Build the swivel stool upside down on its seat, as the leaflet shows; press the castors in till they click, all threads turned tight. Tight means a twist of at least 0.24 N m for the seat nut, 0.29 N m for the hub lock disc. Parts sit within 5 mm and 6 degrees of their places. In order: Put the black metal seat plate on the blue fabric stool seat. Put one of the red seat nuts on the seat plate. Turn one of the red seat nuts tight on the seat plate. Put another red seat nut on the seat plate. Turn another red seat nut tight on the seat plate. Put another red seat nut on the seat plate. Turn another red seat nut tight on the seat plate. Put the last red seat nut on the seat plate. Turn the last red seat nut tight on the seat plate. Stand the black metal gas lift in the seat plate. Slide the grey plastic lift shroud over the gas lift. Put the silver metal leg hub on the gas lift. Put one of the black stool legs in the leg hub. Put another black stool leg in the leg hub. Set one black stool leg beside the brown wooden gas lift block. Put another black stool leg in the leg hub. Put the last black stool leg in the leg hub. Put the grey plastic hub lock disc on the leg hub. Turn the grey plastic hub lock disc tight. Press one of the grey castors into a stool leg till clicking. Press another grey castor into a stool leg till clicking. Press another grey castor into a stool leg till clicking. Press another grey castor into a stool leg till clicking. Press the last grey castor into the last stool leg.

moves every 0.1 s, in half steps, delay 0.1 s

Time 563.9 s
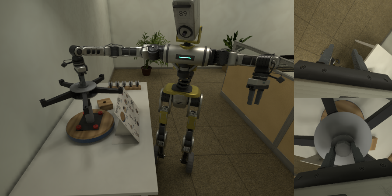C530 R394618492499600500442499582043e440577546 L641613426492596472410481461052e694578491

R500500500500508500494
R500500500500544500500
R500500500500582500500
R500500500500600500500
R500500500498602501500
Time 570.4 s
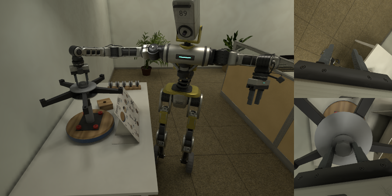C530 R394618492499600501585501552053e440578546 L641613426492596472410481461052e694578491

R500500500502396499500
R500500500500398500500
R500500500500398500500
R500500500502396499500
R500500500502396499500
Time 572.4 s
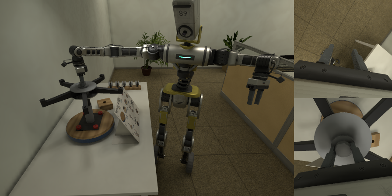C530 R394618492499600501462499593043e440578546 L641613426492596472410481461052e694578491

R500500500498602501500
R500500500498604501500
R500500500498604501500
R499500498498602501500
R499500498498602501500
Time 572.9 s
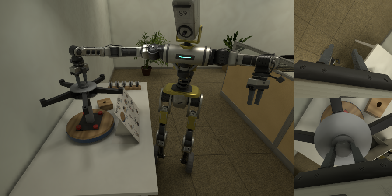C530 R394618492499600501555499583043e440578545 L641613426492596472410481461052e694578491

R499500498498604504500
R499500498498604504500
R497500499498602504500
R497500499498602504500
R497500499499604506500
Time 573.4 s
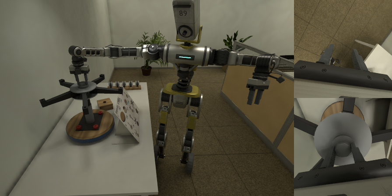C530 R395619492501600501600499500043e440579545 L641613426492596472410481461052e694578491

R497500499500604504500e499494506
R497500499500604504500
R497500499500604504500
R498500501501602502500
R499500503501602502500
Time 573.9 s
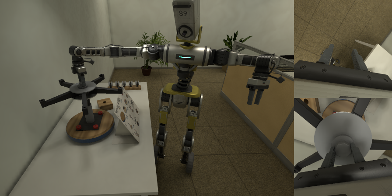C530 R394619492500600500555500417043e440578546 L641613426492596472410481461052e694578491

R501500502501602502500
R500500500501604502500
R498500501500604500500
R498500501500602500500
R500500500498602501500
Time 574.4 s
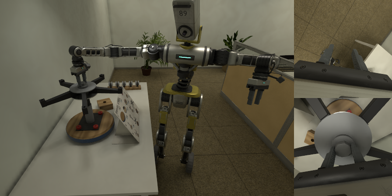C530 R394619492500600500462500408043e440578546 L641613426492596472410481461052e694578491

R500500500499604503500
R499500498498604501500
R499500498498604501500
R499500498499602503500
R498500501499596503500
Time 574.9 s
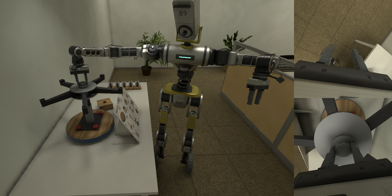C530 R394619492500600501402500481043e440579545 L641613426492596472410481461052e694578491

R498500501499560503500
R498500501499520503500
hold
hold
R498500501501500502511
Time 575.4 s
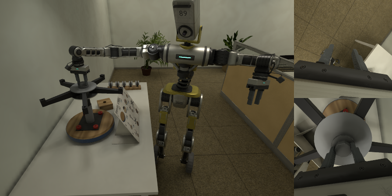C530 R394619492500600500401500517043e440579546 L641613426492596472410481461052e694578491

hold
hold
hold
R499500498500476500500
R499500498500434500500e499492506
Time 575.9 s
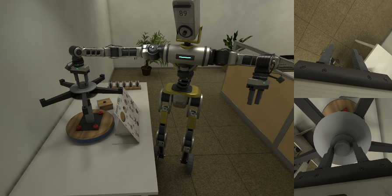C530 R394619492499600501401499515054e440579546 L641613426492596472410481461052e694578491

R500500500500406500500
R501500502500398500500
R502502499502398499500
R500500500502398499500
R500500500502396499500
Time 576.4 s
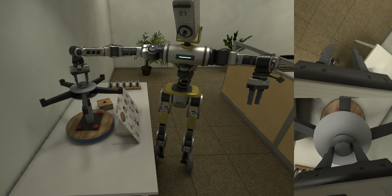C530 R394619492499600501426500433054e440578546 L641613426492596472410481461052e694578491

R500500500502396499500
R500500500500396500500
R500500500500396500500
R500498500502396499500
R500500500502398499500
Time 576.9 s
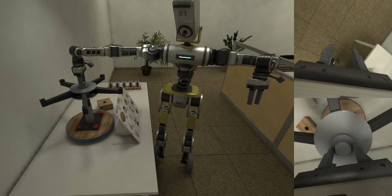C530 R394619492499600501515501401054e440578546 L641613426492596472410481461052e694578491

R500500500502398499500
R500500500502396499500
R500500500502396499500
R500500500502396499500
R500500500500420500500
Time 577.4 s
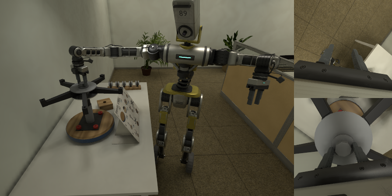C530 R394619492499600501591501458054e440578546 L641613426492596472410481461052e694578491

R500500500500462500500
hold
hold
R500500500500500500494
hold
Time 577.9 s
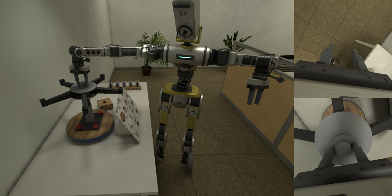C530 R394619492499600501599501483052e440578546 L641613426492596472410481461052e694578491

R500500500500500500494
hold
R500500500500502500494
hold
R500500500500508500494
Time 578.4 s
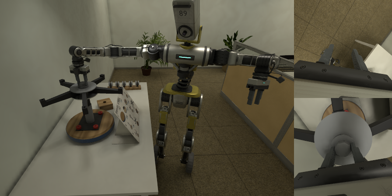C530 R394619492499600501599501483043e440578546 L641613426492596472410481461052e694578491

R498500501500544500500
R498500501498584501500
R500502500498602501500
R500502500498606501500
R499502498498606501500
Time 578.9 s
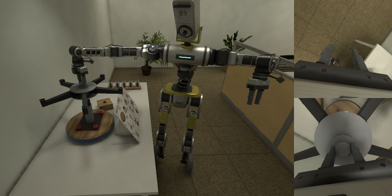C530 R394619492499600501569501428042e440578546 L641613426492596472410481461052e694578491

R499502498498606501500
R500502500498608501500
R500502500498608501500
R499500498498606501500
R497500499498606501500e498492504
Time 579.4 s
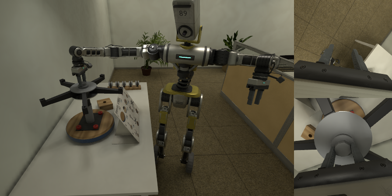C530 R394619492499600501475501403042e440579546 L641613426492596472410481461052e694578491

R497502499497606502500
R497502499498608504500
R499502498498608504500
R496502498498598504500
R496500498498560504500
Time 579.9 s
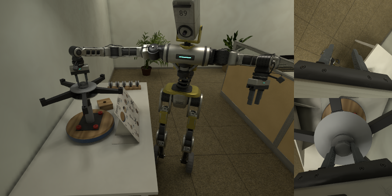C530 R395619492500600501405501469042e440578545 L641614426492596472410481461052e694578491

R497500499498522504500
hold
hold
R497500499500500504520
hold
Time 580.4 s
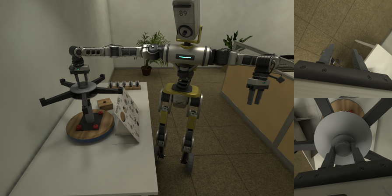C530 R395619492501600500401501487042e440578546 L641613426492596472410481461052e694578491

hold
hold
hold
hold
R500472500
R502448503500502500500
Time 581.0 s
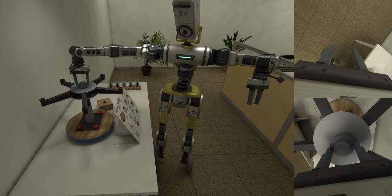C530 R394619492499600500401499487062e440578546 L641613426492596472410481461052e694578491

R516452525498510501500
R529472550495518503500
R538490568494522506500e536418607
R539504567494522506500e542426594
R526506542496514500500e530458556
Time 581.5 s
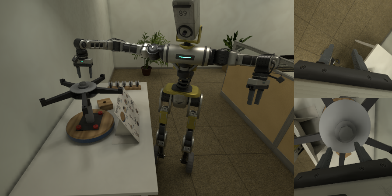C530 R399610502495600498400495498062e444567560 L640613426492596472410481461052e694578491

hold
R500502500
hold
hold
hold
hold
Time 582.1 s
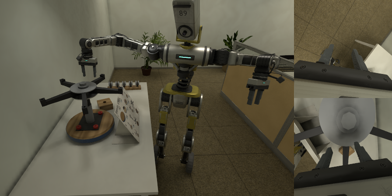C530 R403611507495600496400495504062e448561567 L641613426492596472410481461052e694578491

R502500499
hold
R501500502
hold
hold
B497500497
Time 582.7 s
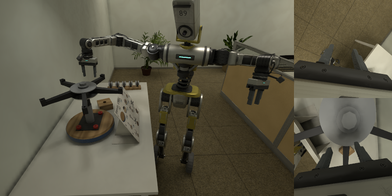C530 R403611507495600496400495504062e448561567 L641613426492596472410481461052e694578491

B489500487
B478500474
L499498503 B466501460
R500500507 B456502448
B449503439
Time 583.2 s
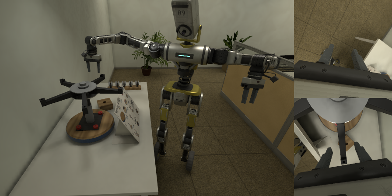C530 R405611534495600497401495514062e454561585 L634614430489596474406481470052e693578490

B443504432
R501498502 L498500501 B440504428
B439504427
R500500500500502500500 L500500500 B441504429
B445504433
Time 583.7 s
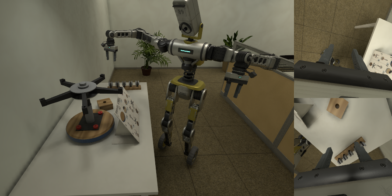C530 R425611607494600498408495539062e485561642 L618613446483596477402481496052e691578488

R501500498502500501500 B451503440
B459502450
R499500497 B469501462
L499502497 B479501475
R496500494 L500502496 B491500489
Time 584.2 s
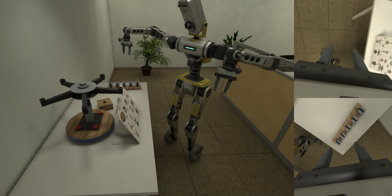C530 R452611656493600499418495557062e520561681 L610613460479596481403481515052e689578487

R496500494 L502502496
hold
L500500500
hold
hold
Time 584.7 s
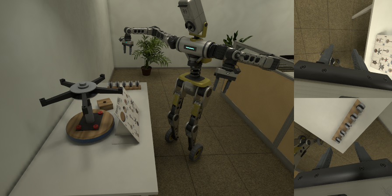C530 R452611657493600500418495557062e523561683 L609614461478596481403481516052e689578487

hold
hold
B503500495
B509500485
B516500472
R498502499 B523499460
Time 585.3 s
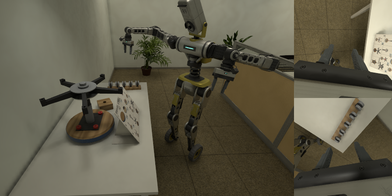C530 R453610660493600500420495560062e524561684 L604613459478596482404481519052e686578485

R499500502 L496500500 B529499450
R499500502 B534498441
B537498434
R499502502 B540497429
R501502502 B542497425
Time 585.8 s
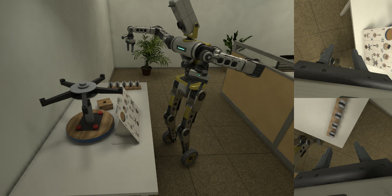C530 R458611682493600502435495576062e532561689 L561614453474596487410481539052e651578461

B543497424
L498500500 B542497426
B540497430
B537498435
B533498442
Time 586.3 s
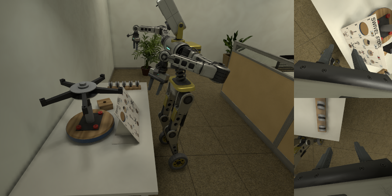C530 R471611707494600503459495591062e544561694 L506614458472596495424481563052e594578442

L502500500 B527499451
R500500500 B521499462
L504500499 B515499474
R500498498 B508500486
R498500499 L504498499
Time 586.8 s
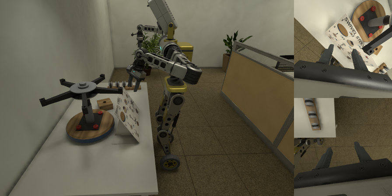C530 R480611719495600504473495596062e552561695 L478614468472596499435481573052e558578438

R500498498
hold
hold
hold
hold
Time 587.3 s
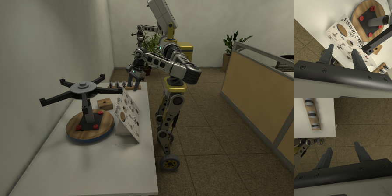C530 R480611719495600504473495596062e552561695 L478613468471596499435481574052e557578438

hold
L460494514496500499510
L419486530494502499500
L402486536492504500500
L405486533492502500500
L407484533492502500500
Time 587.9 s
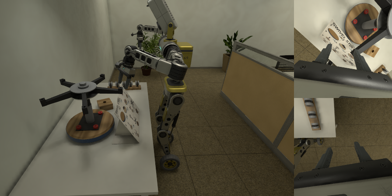C530 R480611719495600504473495596062e552561695 L461611474472596495436485575062e539573437

L406484535492502500500
L406484535492502500500e402468538
L405484533492502500500
L407482533492502502500
L407484533494502501500
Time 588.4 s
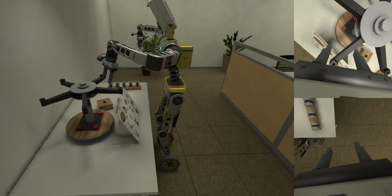C530 R480611719495600504473495596062e552561695 L435607483473596488437492577062e511565446

L405484533492502502500
L405486533492504500500
L405484533492504500500e429480581
L407486531492502502500
L415502522492502502500
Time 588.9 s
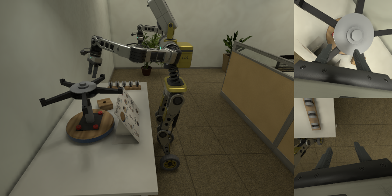C530 R480611719495600504473495596062e552561695 L409602492473595482439498579062e489560465

L429522513494502501500
L458520504
hold
hold
hold
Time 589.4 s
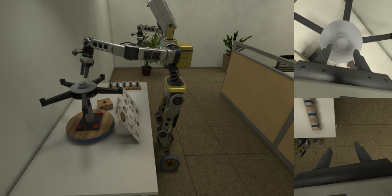C530 R480611719495600504473495596062e552561695 L397605495473594479440500580062e479561480

hold
hold
L500500498
L498500499
L498500499
hold
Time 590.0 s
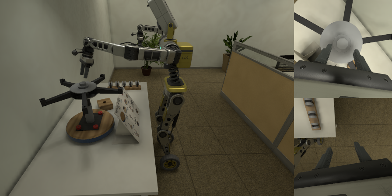C530 R480611719495600504473495596062e552561695 L397605495472594479440500580062e479561480

hold
L494532493500498500500
L487564487500494500500
L484568485
L485550489
L492526494500500502500
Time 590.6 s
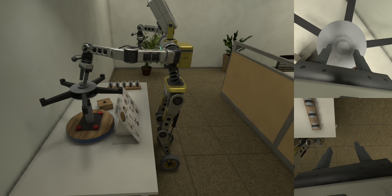C530 R480611719495600504473495596062e552561695 L395615492473594478437500578062e478567481

hold
hold
hold
R470504462498492507494
R443506423496484511500
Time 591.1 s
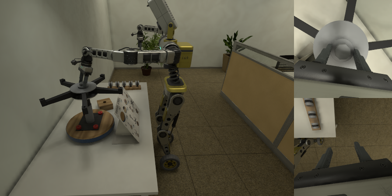C530 R480611719495600504473495596062e552561695 L394619492472594479437499578062e477568481

R431508408495482514494
R431508410493482514500
R431508412493480514500
R431508412493480512500
R433506409493482512500
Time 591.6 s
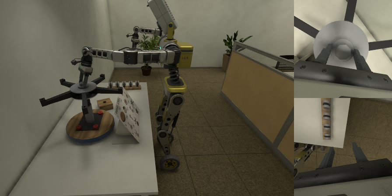C530 R463613696483598497458495591050e544567697 L394619491472594479437499578062e477568481

R433508409491482513500
R435508409491482513497
R435506409491482513500
R438506406491482513500
R442508405491482513500
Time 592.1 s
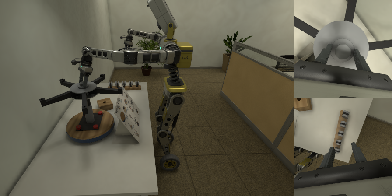C530 R445614671473595486443496582047e528579695 L394619492472594479437499578062e477568481

R446508402491482513500
R450506401490482511500e441526475
R453506398488482511500e442526471
R457506397488482511500e443528466
R463508396488480509500
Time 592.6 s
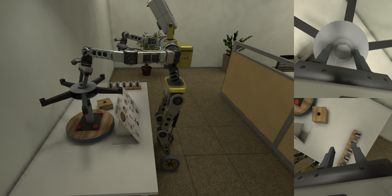C530 R430616643467590472430497572047e511588689 L394619491472594479437499578062e477568481

R467506395488480509500
R470506392488482509500
R472506392488482509500
R478506390488482509500
R480506390488482509500
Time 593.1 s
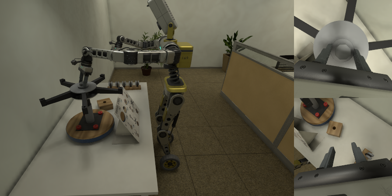C530 R421618613467583456419498558047e496596677 L394619492472594479437499578062e477568481

R482504389485482508500
R482504391485482506500
R484506391487482505500e460514438
R484506389487482505500e464512437
R482504391485482506500e467512430
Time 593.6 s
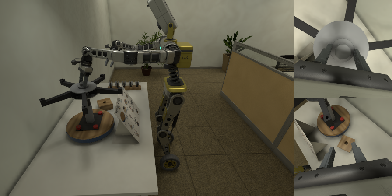C530 R416620583471575440410499543047e484602660 L394619492472594479437499578062e477568481

R482508391485482506500e470512425
R483516395487484505500
R484524407491488504500
R489518445494494501500
R496506482
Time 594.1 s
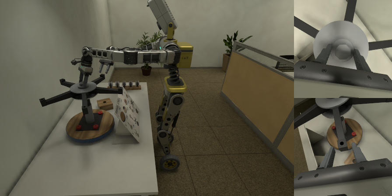C530 R412623554478565427404500528047e476605640 L394619491472594479437499578062e477568481

hold
hold
R493520479
R487538456500498500500
R487540454
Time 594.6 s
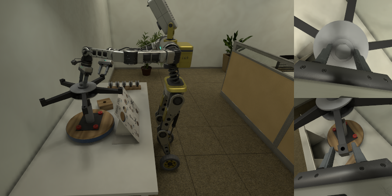C530 R411626550479565427404500528047e476606636 L394619492472594479437499578062e477568481

R490532465
R495518481
R499506494
hold
hold
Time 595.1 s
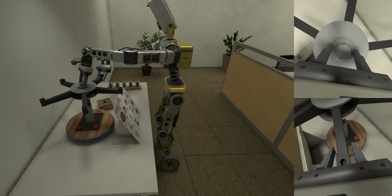C530 R408633542480565426404500527047e475607627 L394619491472594479437499578062e477568481

hold
R500500500500500500460
R500500500500500500460
R500500500500500500460
R500500500500500500490
R500500500500500500490
R500500500500500500490
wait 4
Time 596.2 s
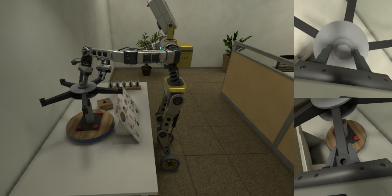C530 R408633542479565426404500527028e475607628 L394619491472594479437499578062e477568481

hold
L500500500500500500494
hold
L500500500500500500494
hold
L500500500500500500494
hold
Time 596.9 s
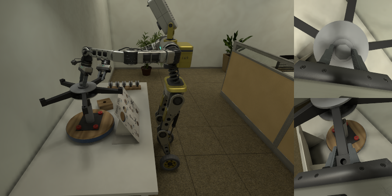C530 R408633542479565426404500527028e475607628 L394619491472594479437499578050e477568481

L500500500500500500494
hold
L500500500500500500494
hold
L500500500500508500500
L500500500500520500500
